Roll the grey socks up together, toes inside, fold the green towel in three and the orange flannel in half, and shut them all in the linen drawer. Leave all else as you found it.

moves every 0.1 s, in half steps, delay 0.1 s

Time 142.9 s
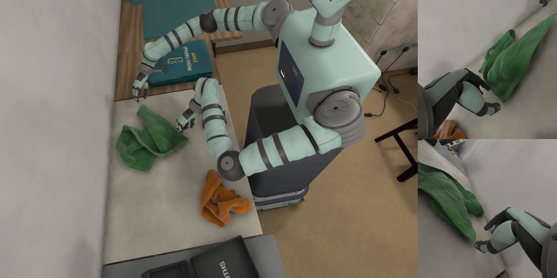C559 R414688414483594470453466419019t513518605i513561605m505537562e494640479 L468686370496600497582505557021t513484604i513437605m506464563e511651313

R504498499498500501500t500505499i500495499m500500499 L497504497499498503500
R504502499495498504500t500503500i500497500m500499500 L494514495497498505500
R506504498491496505500t500505499i500495499m500500499 L487524493495496506500
R508508498487496506500t500499500i500501500m500500501 L483534493495494506500
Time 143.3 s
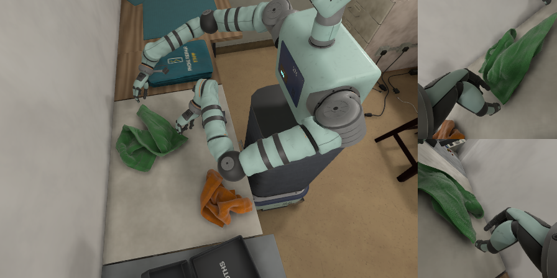C559 R414689414482593469454464419014t513521604i513558605m505536562e495642479 L466688369494600496582507557021t513484604i513437605m506464563e511652314

R510510497484494509500t500502500i500497500m500501500 L485542492496496508500
R508512498484494509500t500499501i500501501m500500501 L487542492496496508500
R508514498484494509500 L492534494
R507514496484494509500t500499500i500501500e513546475 L499526496
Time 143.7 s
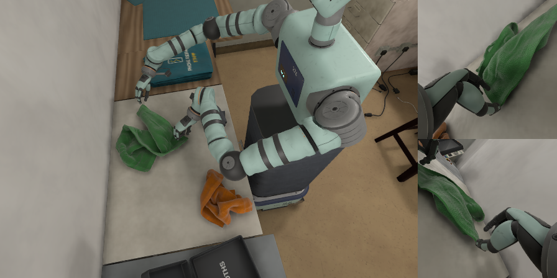C559 R415692414479588458459453422012t513522604i513557605m505537562e498650479 L462697368490599492579513560021t513484604i513437605m506464563e513655316

R505516494487496506500e509542470 L501518497
R503516491493498504500e502530468 L502510499t500499500i500501500
R500514485497498503500e497516470 Lt500493499i500506499m500500499
R496510482 L503502497t501489499i501511498m500500497
